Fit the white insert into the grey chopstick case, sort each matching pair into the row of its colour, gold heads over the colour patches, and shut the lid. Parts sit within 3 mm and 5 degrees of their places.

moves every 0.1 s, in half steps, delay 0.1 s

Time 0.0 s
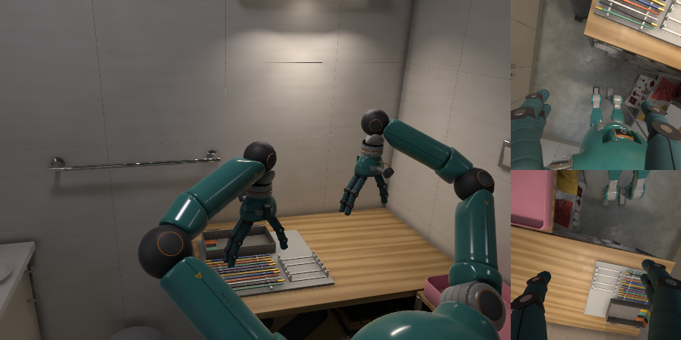C520 R583621518501600499413500451126t500425646i512574647m488574647e645598498 L506630465500600500587500550126t500575645i512426647m488426647e464598408

hold
R500492500 L500494500e494512515
R502478498e501476494 L502478498e487524536
R502462498e503460492 L502462498500500502500e487518542
R500454498502500502500e501454492 L500454500e497490525
R500458500e499458494 L500458500500500500500e503470506
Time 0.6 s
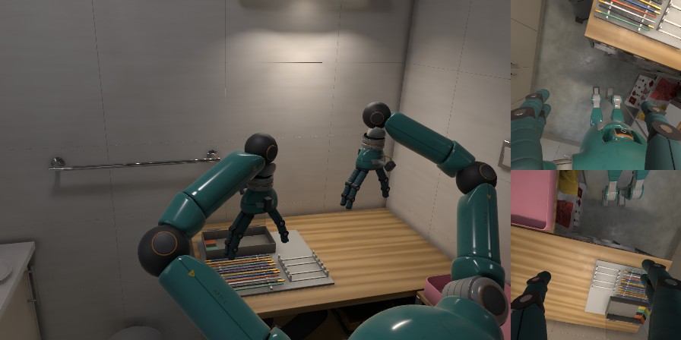C520 R583614517500600500413500451126t500425646i512574647m488574647e645591496 L506623465500600501587500550126t500575645i512426647m488426647e463599415

R500472502500500500500e498468498 L500472500e502472500
R499492504498500498500 L498490502
L499502504
hold
R500496498 L500498500500500500500
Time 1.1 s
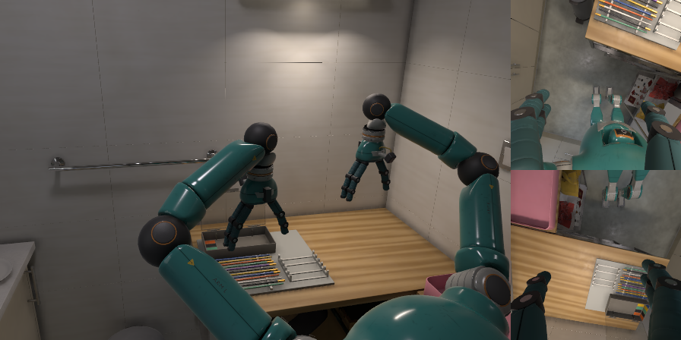C520 R583611518501600499413500452126t500425646i512574647m488574647e645587496 L506620466500600500587500550126t500575645i512426647m488426647e463596415

L500498498
B500500501
B504499507
B512497520
B521494535
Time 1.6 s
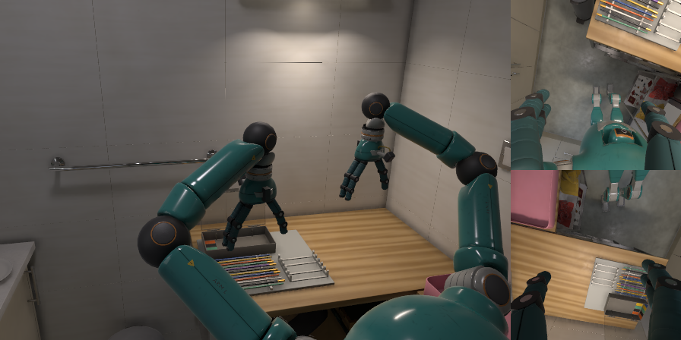C520 R579610519500600500414500449126t500425646i512574647m488574647e641587500 L504619464500600501586500552126t500575645i512426647m488426647e462596414

B529493548
B535492559
B539491568
B542490572
B543490573
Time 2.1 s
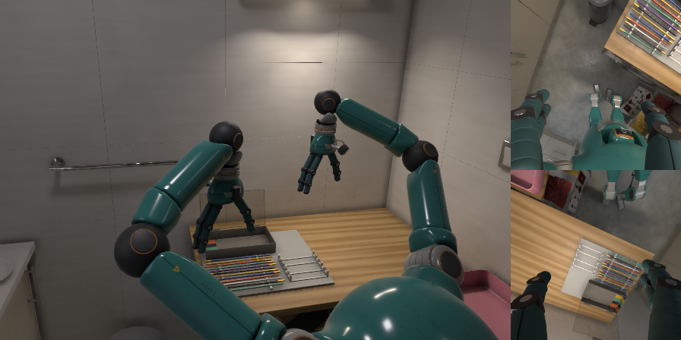C520 R544611534501600500427500431126t500425646i512574647m488574647e609587528 L482619463500600501572500570126t500575645i512426647m488426647e453596404

B543491572
B540491568
B535492562
B529493551
B522495538
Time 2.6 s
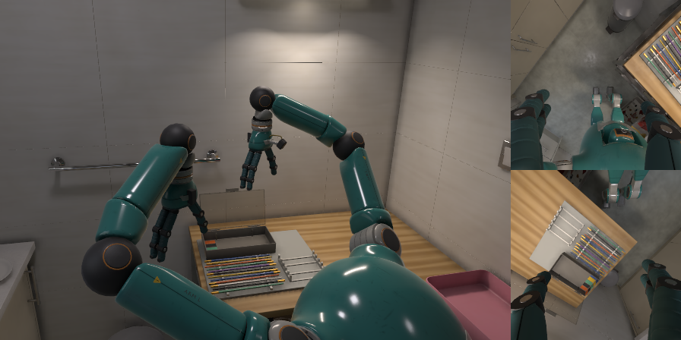C520 R502611539501600500446500416126t500425646i512574647m488574647e567587549 L459619457500600500553500585126t500575645i512426647m488426647e446596392

B514496524
B506498510
hold
hold
hold
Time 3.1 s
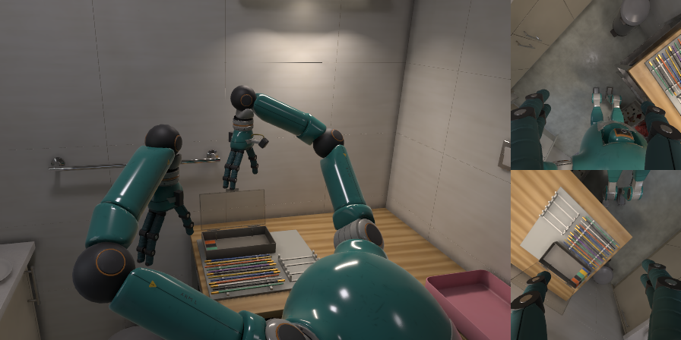C520 R495611539501600500449500414126t500425646i512574647m488574647e560587552 L456619454500600500549500587126t500575645i512426647m488426647e445596389

hold
hold
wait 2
Rt500498499i500502499m500502499
Rt500491495i500509496m500509496
Rt500482488i500519489m500519489
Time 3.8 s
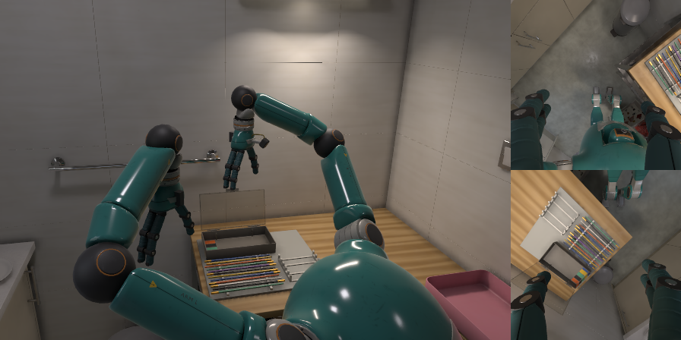C520 R495611539501600500449500414126t500424645i512575646m488575646e560587552 L456619455500600500549500587126t500575645i512426647m488426647e445596389

Rt500477483i500524484m500524484
Rt500481485i500520486m500520486
Rt500489490
hold
Ri500502498m500502498
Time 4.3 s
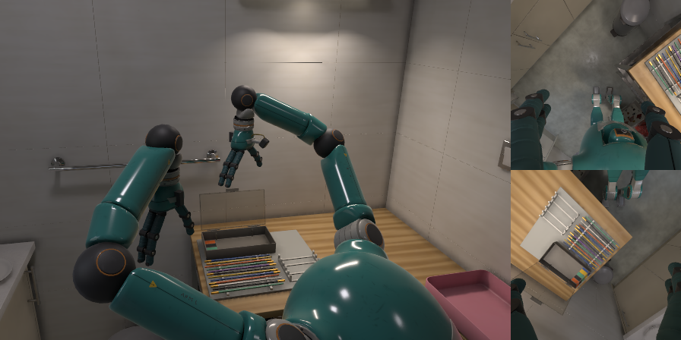C520 R495611539501600500449500414126t500399626i512601630m488601630e560587552 L456619455500600500549500587126t500575645i512426647m488426647e445596389

hold
R508508503500504500500t500508507i500491505m500491505
R523520507500510500500t500512510i500487508m500487508
R547538516498518500500t500512510i500487508m500487508e545538532
R570556523498528502500t500511509i500488508m500488508e565560546
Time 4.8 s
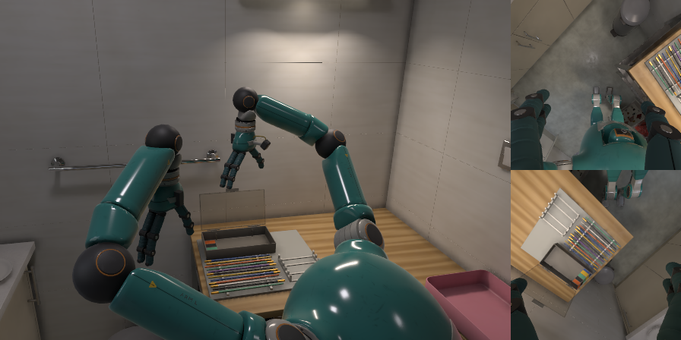C520 R498614540501600500445500416126t500406633i512592635m488592635e565591555 L455619455500600500549500587126t500575645i512426647m488426647e445596389

R585570531498536502500t500501500i500499500m500499500e585570545
R593574532498540502500t500504503i500497502m500497502e597572533
R595578532496540503500t500502501i500499501m500499501
R595578532498540502500t500505503i500497502m500497502
R595578532498542500500t500507504i500495503m500495503
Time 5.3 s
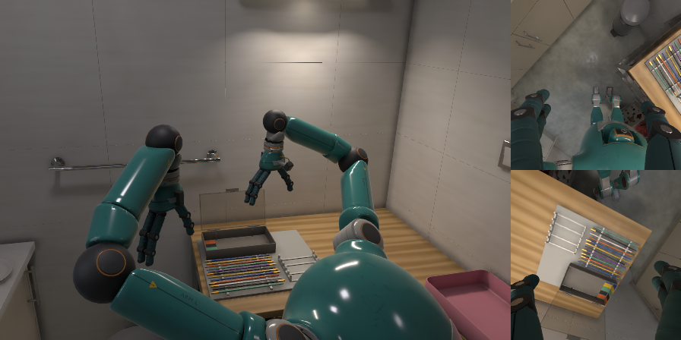C520 R522633548498600498420497439126t500414638i512585640m488585640e591610563 L456619455500600500549500587126t500575645i512426647m488426647e445596389

R595578532498542500500t500499499i500501500m500501500
R587584529498536502500t500501501i500498501m500498501e612558465
R578594526498532502500i500499501m500499501
R559602520500526500500t500501501i500498501m500498501
R536608511500516500500t500505503i500495503m500495503
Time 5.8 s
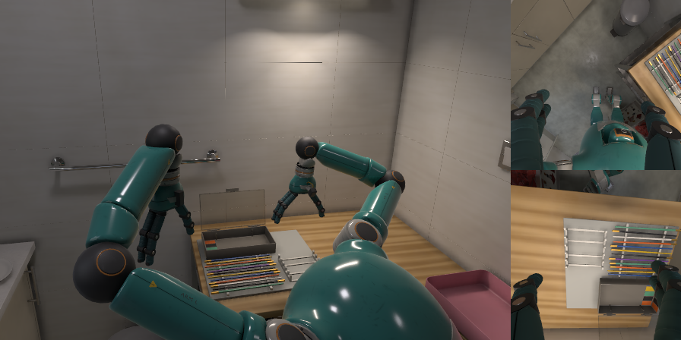C520 R545656556495600498405495470126t500417640i512583641m488583641e619625554 L456619455500600500549500587126t500575645i512426647m488426647e445596389

R517604506t500501500i500499500m500499500
R504590501t500504502i500496502m500496502e520510485
R500566500t500498499i500502499m500502499e507508495
R500542500
R500524500t500497499
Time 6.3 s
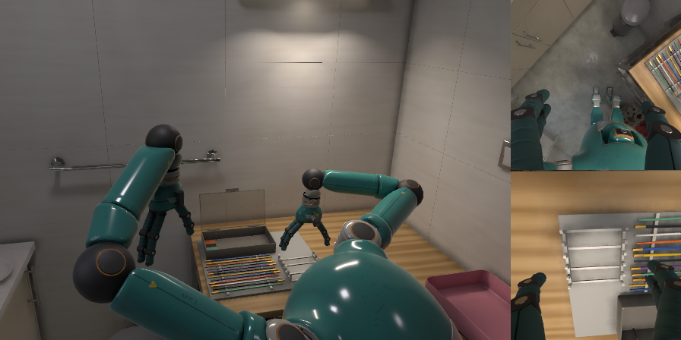C520 R548680557496600499403495474126t500419642i512580643m488580643e625627550 L456619455500600500549500587126t500575645i512426647m488426647e445596389

hold
R498502500
hold
hold
hold
R496522503500502500500
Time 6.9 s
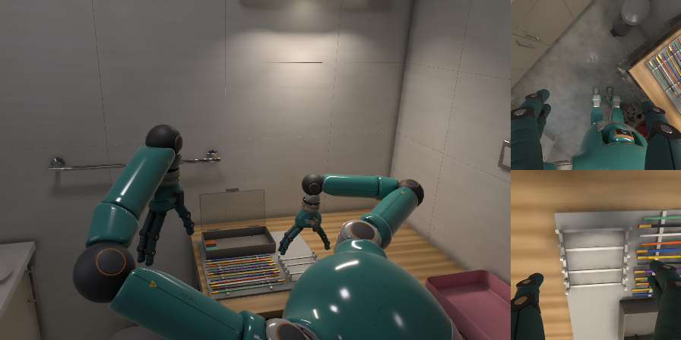C520 R548682557495600499403495474126t500417641i512582642m488582642e625627550 L456619455500600500549500587126t500575645i512426647m488426647e445596389

R494544503500504500500
R496554503
R496552501500502500500e495500505
R498544500
R500532500
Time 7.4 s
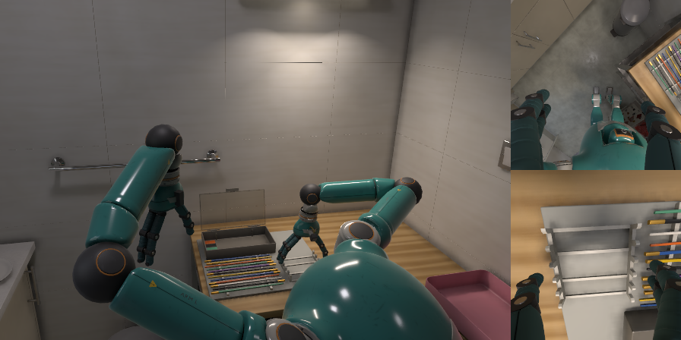C520 R547693558496600499403496477126t500417641i512582642m488582642e623626551 L456619455500600500549500587126t500575645i512426647m488426647e445596389

R500516500
hold
hold
hold
Rt500511505i500493505m500493505
Rt500514505i500489505m500489505
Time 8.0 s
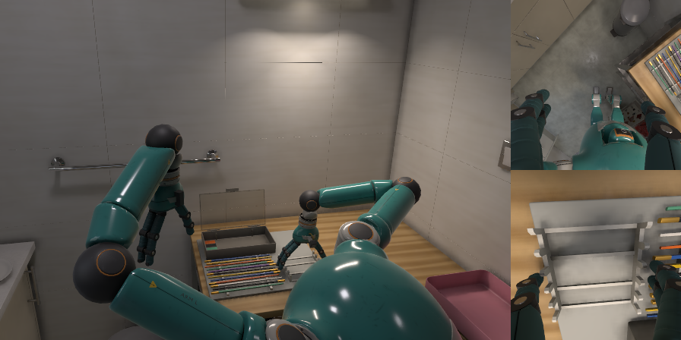C520 R547696558496600499403496477126t500419642i512581643m488581643e623626551 L456619455500600500549500587126t500575645i512426647m488426647e445596389

Ri500488504m500488504
Rt500498500i500499500m500499500
Rt500503502i500499501m500499501
Rt500509504i500496502m500496502
R500488500t500511504
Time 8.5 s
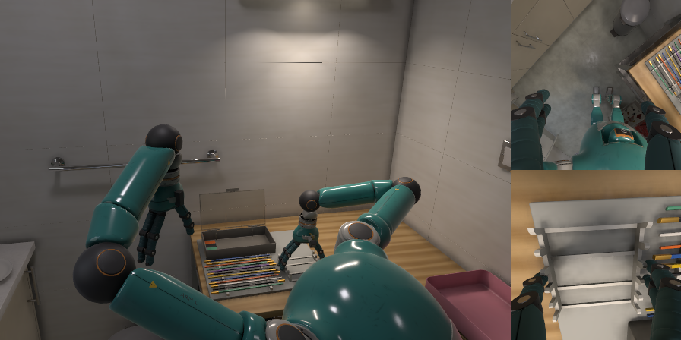C520 R547696558496600499403496477126t500424645i512576645m488576645e623626551 L456619455500600500549500587126t500575645i512426647m488426647e445596389

R500468500t500512504i500491503m500491503
R494438503t500512504i500490504m500490504
R487408508e491504509
R461412523496500503500
R423444545492500503500
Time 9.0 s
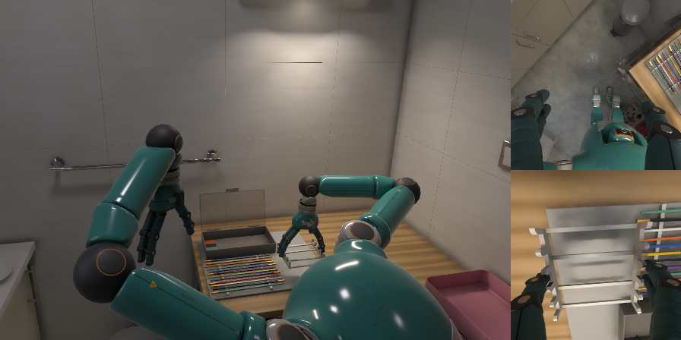C520 R543679560494600498403494477126t500425645i512575646m488575646e620625553 L456619454500600500549500587126t500575645i512426647m488426647e445596389

R397476558490500503500
R385492564491500505500
R386498566493498505500
R386500566493498505500
R386498566493500507500
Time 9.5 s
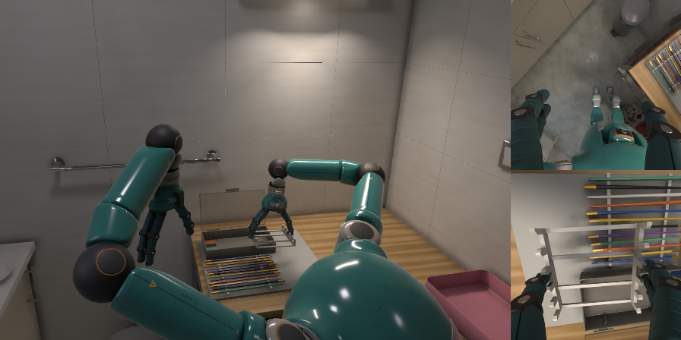C520 R513676576491599489403489477126t500424645i512574646m488574646e591617566 L456619455500600500549500587126t500575645i512426647m488426647e445596389

R392500565493500507500e387486515
R403502559e388492509
R420502553500500502500e404500503
R447512537
R474520520
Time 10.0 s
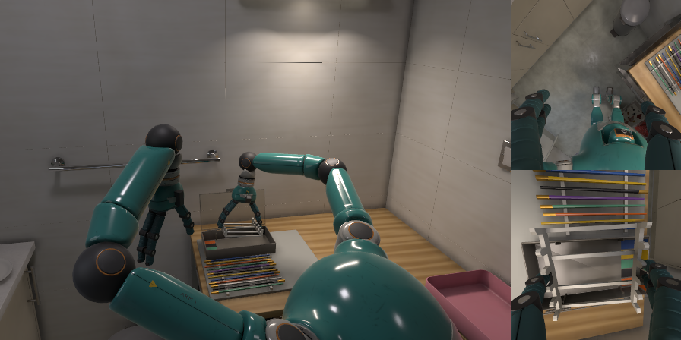C520 R490677590489598485404486477126t500424645i512574646m488574646e564617568 L455619455500600500549500587126t500575645i512426647m488426647e445596389

R493518507
R502510502
R502504500
hold
hold
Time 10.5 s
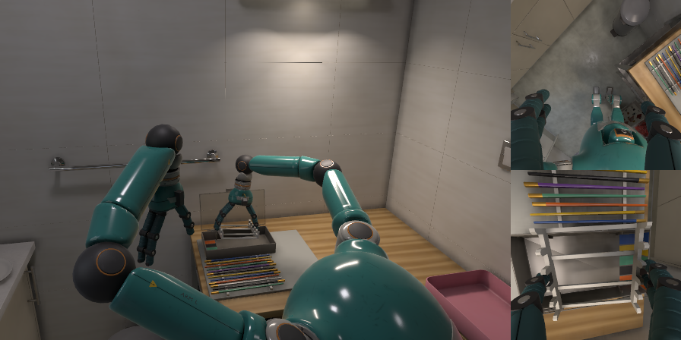C520 R489679591488598486404485477126t500424645i512574646m488574646e564618568 L456619455500600500549500587126t500575645i512426647m488426647e445596389

Rt500513505i500492503m500492503
hold
hold
R503502504
R505508507500502500500
R503516508
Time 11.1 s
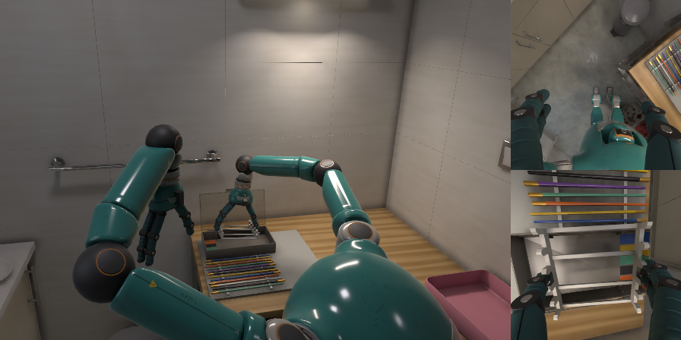C520 R490680591488598486404485478126t500425646i512575646m488575646e564618568 L456619455500600500549500587126t500575645i512426647m488426647e445596389

R501522504
R499520506
R497514508
R499512504506500501500
R502516500512500502500
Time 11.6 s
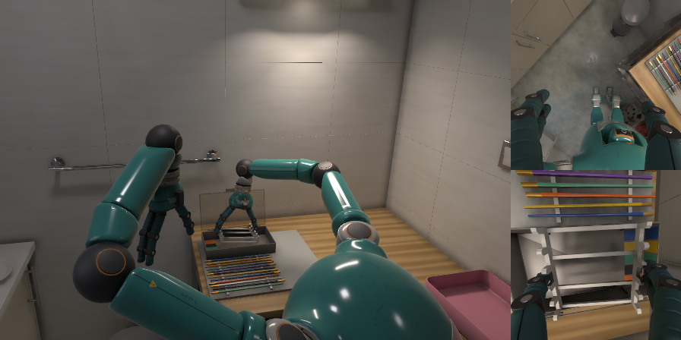C520 R489685593488598487404485478126t500425646i512575646m488575646e563620568 L456619455500600500549500587126t500575645i512426647m488426647e445596389

R504518497515500504500
R503518496513500504500
R508514497
R508510499504500499500
R504512499503500494500
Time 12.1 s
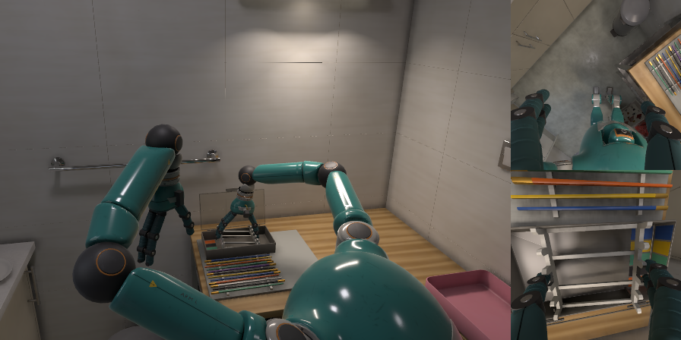C520 R491689593486599496404485476126t500425646i512575646m488575646e568620569 L456619455500600500549500587126t500575645i512426647m488426647e445596389

R498514498504500487500
R496520499502500486500
R496522499501500490500
R496520499501500494500
R498516498
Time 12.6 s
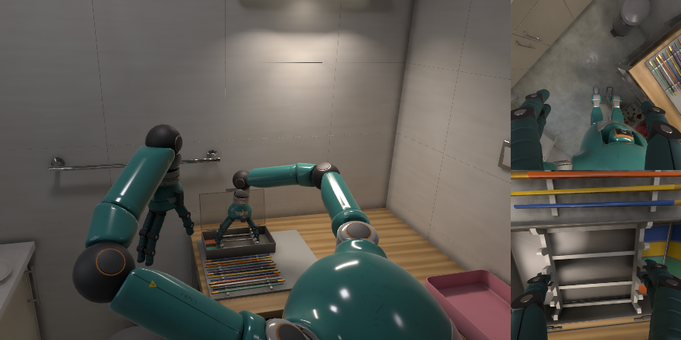C520 R490694592495600498403495476126t500425646i512575646m488575646e562621568 L456619455500600500549500587126t500575645i512426647m488426647e445596389

hold
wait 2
Rt500506502i500496502m500496502
Rt500500499i500500501m500500501
Rt500498499i500501499m500501499
R500500500t500498499i500502498m500502498
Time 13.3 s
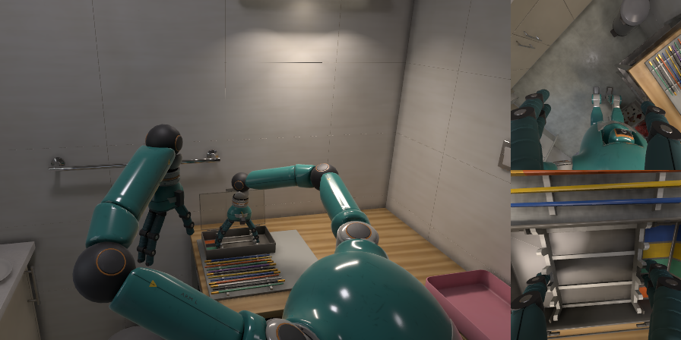C520 R490695592496600499403495476126t500424645i512576646m488576646e562621568 L456619455500600500549500587126t500575645i512426647m488426647e445596389

Rt500497498i500504497m500504497
Rt500495497i500506497m500506497
Ri500504498m500504498
hold
hold
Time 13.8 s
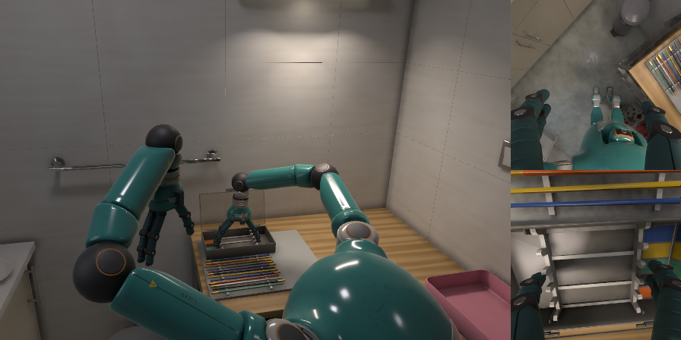C520 R490695592495600499403495476126t500418642i512581643m488581643e562621568 L456619455500600500549500587126t500575645i512426647m488426647e445596389

hold
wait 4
R500492500e497488496
R500478500e497484496
R500462498e506488497
R501454494e508490499
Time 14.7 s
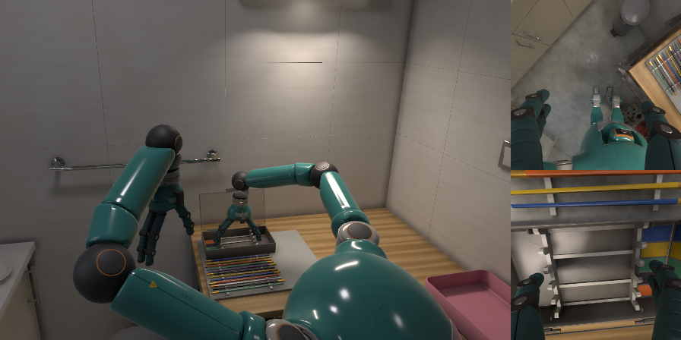C520 R490692592495600499403495476126t500417641i512581643m488581643e562619568 L456619455500600500549500587126t500575645i512426647m488426647e445596389

R503462492e508488497
R503472492
R503484494
hold
hold
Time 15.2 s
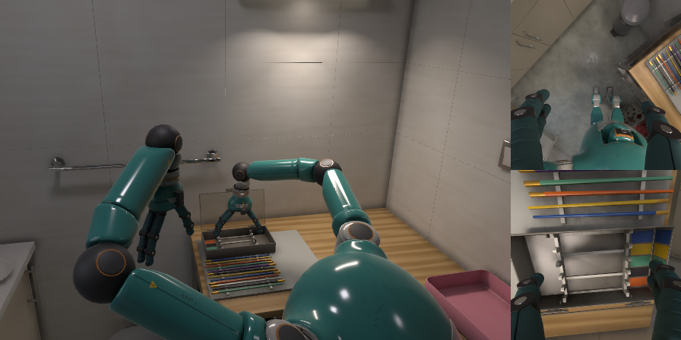C520 R491684590495600499403495476126t500417641i512581643m488581643e564617567 L456619455500600500549500587126t500575645i512426647m488426647e445596389

hold
R504496481500512500500t500511504i500490504m500490504
R507492459500526502500t500515504i500487504m500487504
R510492438501542504500t500512503i500488503m500488503
R512496424499552504500t500504501i500490501m500490501
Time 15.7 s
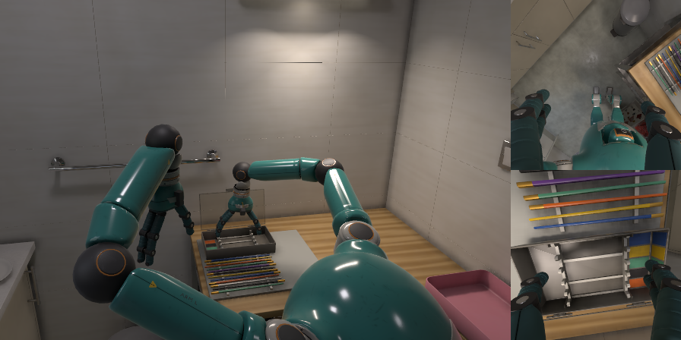C520 R492683585494600500401494489126t500428645i512572646m488572646e568616567 L456619455500600500549500587126t500575645i512426647m488426647e445596389

R513500416499556504500t500499500i500487500m500487500
R513500414499556504500t500499500i500488500m500488500
R515500413499558504500t500506500i500488500m500488500e520486495
R515500415501558504500t500511500i500488500m500488500
R515500415501558504500t500512500i500488500m500488500
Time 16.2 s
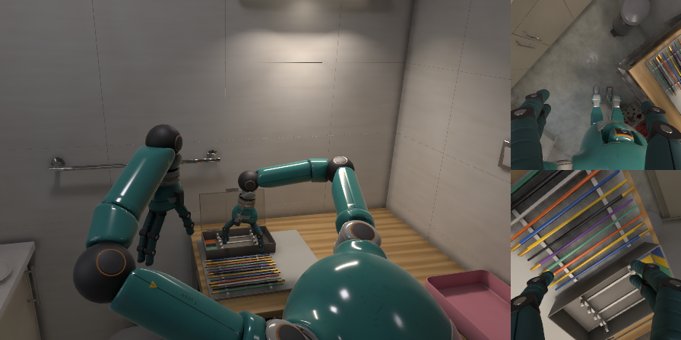C520 R495683562491599504409490539104t500433645i512554647m488554646e574613567 L456619455500600500549500587126t500575645i512426647m488426647e445596389

R513502414501558504500t500511500i500488500m500488500
R513500414501558504500t500510500i500488500m500488500
R513500416502558502500t500509500i500488500m500488500
R513500416502558502500t500510500i500488500m500488500
R513502418502556502500t500510500i500488500m500488500e450472487
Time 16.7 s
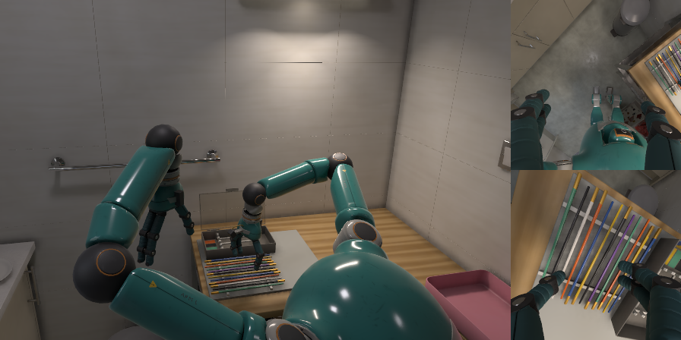C520 R499683540492599512441485580069t500450646i512536647m488536647e568610565 L456619455500600500549500587126t500575645i512426647m488426647e445596389

R512508424502552502500t500511500i500488500m500488500
R510514436502544502500t500510500i500488500m500488500
R507520459500530500500t500512500i500488500m500488500
R504520483t500512500i500488500m500488500
R501514496500504500500t500512500i500495500m500495500
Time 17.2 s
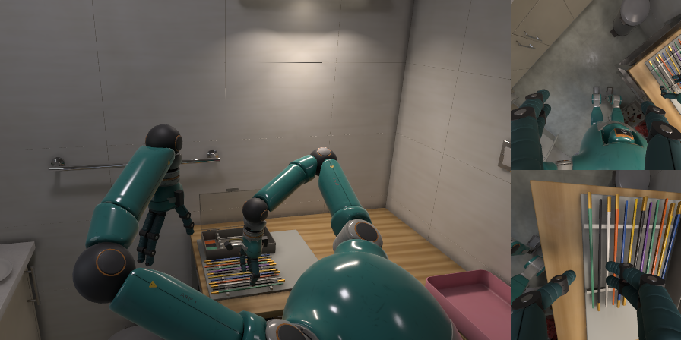C520 R502686524496598517475483595035t500466646i512518647m488519647e556606562 L455619455500600500549500587126t500575645i512426647m488426647e445596389

R500506500t500512500i500495500m500495500
R498502500t500512500
Rt500512500
Rt500508497i500492497m500492497
Rt500503500i500499500m500499500
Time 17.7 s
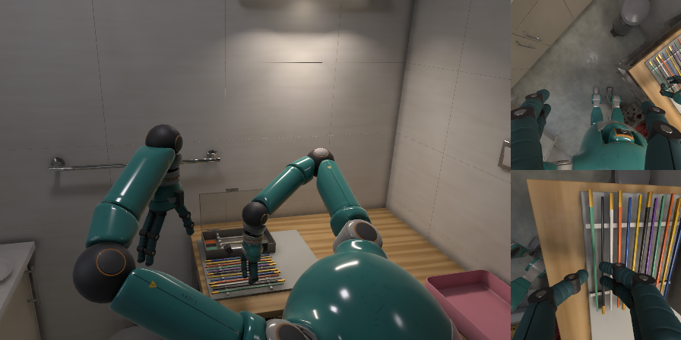C520 R502687524496598517475482595011t500484646i512512647m488512647e556606562 L456619455500600500549500587126t500575645i512426647m488426647e445596389

Rt500506498i500496499m500496499
Rt500513495i500492497m500492497
R498502500t500500501i500503501m500503501
R490506497
R477510495
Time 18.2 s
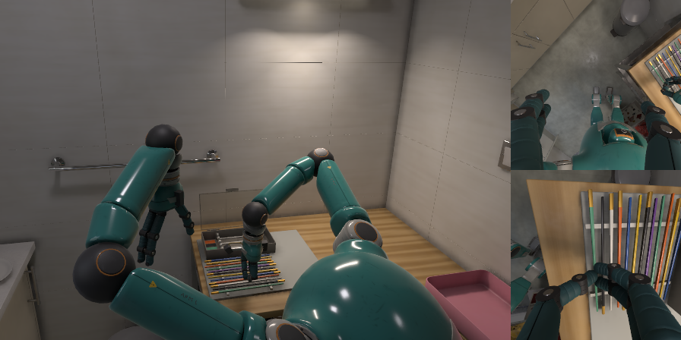C520 R501688524496598517475482595000t500492643i512507645m488507645e555606562 L456619455500600500549500587126t500575645i512426647m488426647e445596389

R471516492
R469518492500502500500i500501500m500501500
R479518495
R492516499
R500516500
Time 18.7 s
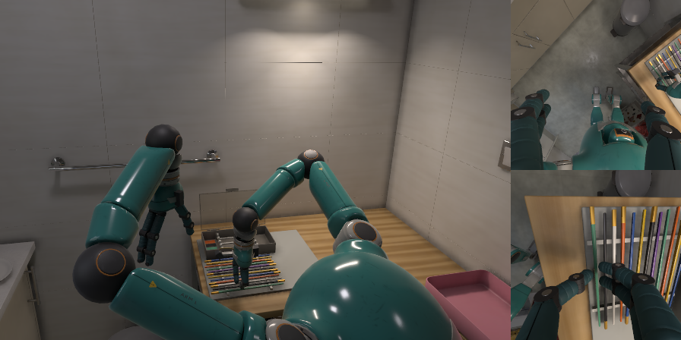C520 R495692522496598517476482595007t500487645i512512647m488512647e547608561 L455619455500600500549500587126t500575645i512426647m488426647e445596389

R500518500
R500520500
R500520500
R500512500
hold
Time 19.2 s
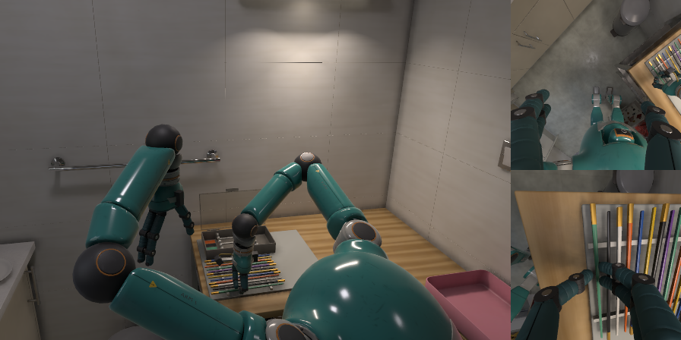C520 R495697522496598517476482596007t500487645i512512647m488512647e545610561 L456619455500600500549500587126t500575645i512426647m488426647e445596389

hold
Rt500504500i500496500m500496500
Rt500505500i500495500m500495500
Rt500505500i500495500m500495500
Rt500501499i500499499m500499499
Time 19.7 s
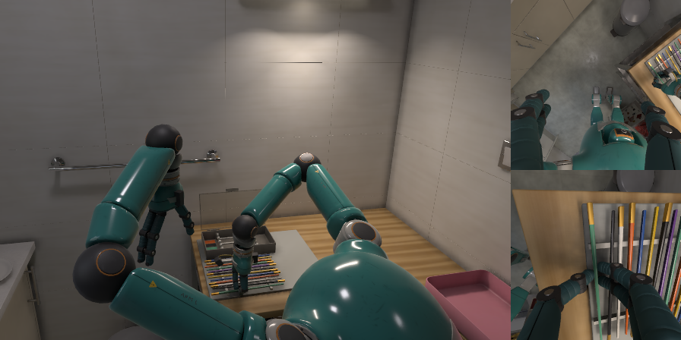C520 R495697522496598517476482595003t500489646i512509647m488510647e545610561 L456619455500600500549500587126t500575645i512426647m488426647e445596389

Rt500505497i500497498m500497498
Rt500506497i500496498m500496498
R500498500
R500478500
R501456504e522476499
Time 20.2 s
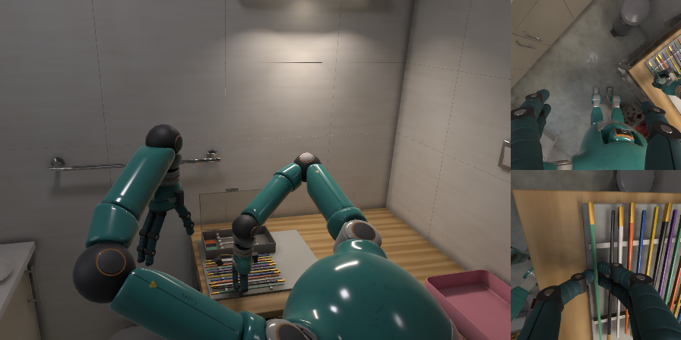C520 R495695522496598517476482596002t500490645i512509647m488509647e546609561 L456619455500600500549500587126t500575645i512426647m488426647e445596389

R497436523498500500500e538474501
R492430547496500499500e553482507
R487454582494500499500e558502514
R483484613492500499500e555520519
R481498628492500497500e543522516
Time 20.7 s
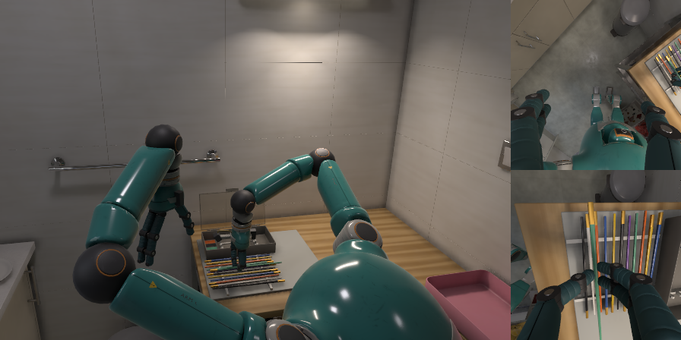C520 R492682538497599512476487596002t500490645i512509647m488509647e559608564 L456619455500600500549500587126t500575645i512426647m488426647e445596389

R481500628492500497500
R481500626494500499500
R481500626494500499500
R482500623494500499500
R483502617494500499500
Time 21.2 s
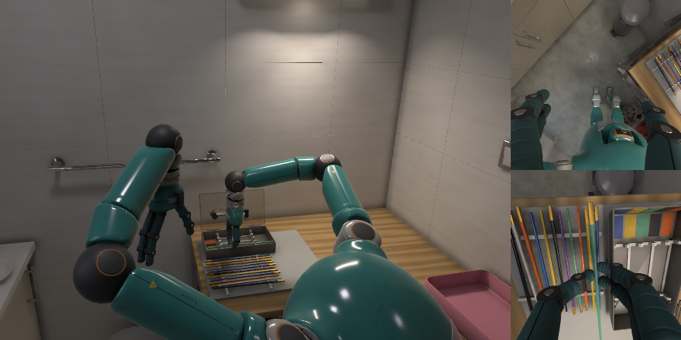C520 R487682572499600504476496597002t500490645i512509647m488509647e562613566 L456619455500600500549500587126t500575645i512426647m488426647e445596389

R485504599494500499500e466510499
R489506580496500499500
R493508549
R497514525500500500500
R497510508
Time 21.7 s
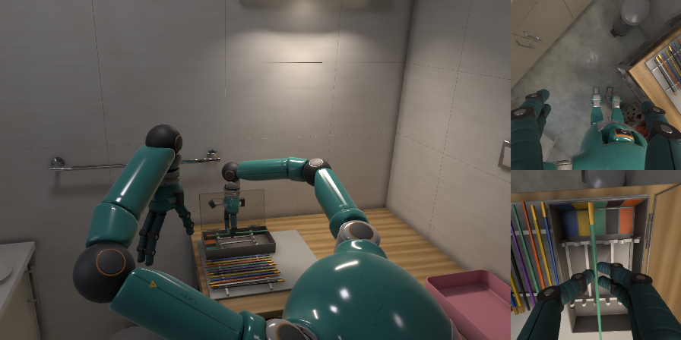C520 R484685590500600500476500597002t500490645i512509647m488509647e555616566 L456619455500600500549500587126t500575645i512426647m488426647e445596389

R498506502
hold
hold
hold
R500514500500502500500
R500530500
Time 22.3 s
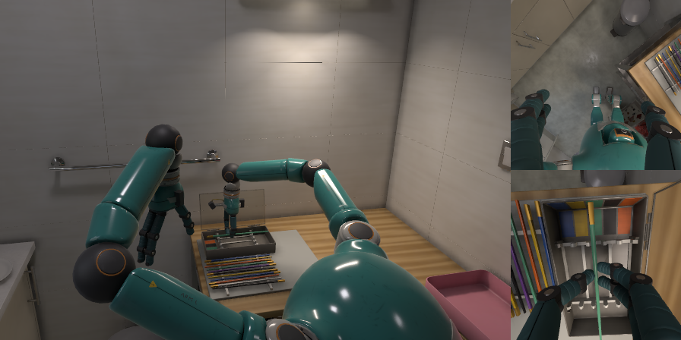C520 R484686590500600500476500597002t500490645i512509647m488509647e554617566 L456619455500600500549500587126t500575645i512426647m488426647e445596389

R500534498
R500530498
R500524500
R500520500
R500512500
